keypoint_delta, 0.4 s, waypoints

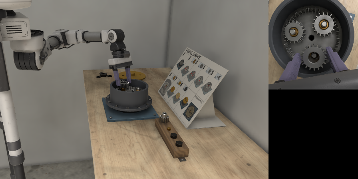R -34 445 1197, 20 96 -22, -74 0 -67, 58. Base. Camera 574, 1 37 93, 100 -4 0

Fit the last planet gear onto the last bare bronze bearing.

R499528501493500492509500507 B500500500
